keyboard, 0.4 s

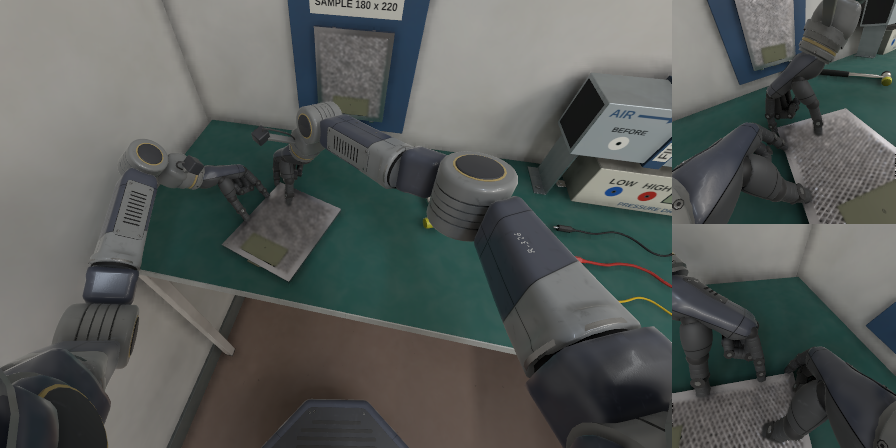R -133 539 514, -19 93 -31, -44 20 88, 53, tips 15 -1 124, 14 91 126, 6 43 74, -10 40 66, -21 39 60. L -198 542 474, 44 87 -22, -48 2 -88, 44, tips 26 -6 127, 21 -86 129, 6 -44 63, -10 -42 56, -22 -41 51. Base. Head 1 53. Camera 562, 0 80 60, 100 0 0

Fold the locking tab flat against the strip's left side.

R> d2 r7 w19 x9 index 1 2 1 L> x15
